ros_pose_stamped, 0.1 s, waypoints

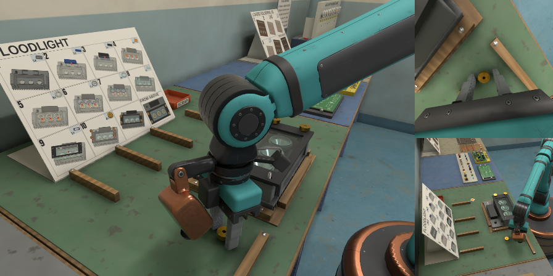R 334 641 14, 0 0 -100, -97 22 0, 40. Camera 86 911 388, 66 -59 -47, -65 -76 4
pose: {position: {x: 0.3343, y: 0.6408, z: 0.0144}, orientation: {x: 0.623, y: -0.782, z: -0.001, w: 0.000}}
gripper: {position: 0.0397}

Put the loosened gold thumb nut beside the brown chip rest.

pose: {position: {x: 0.3343, y: 0.6408, z: 0.0164}, orientation: {x: 0.624, y: -0.782, z: 0.002, w: 0.000}}
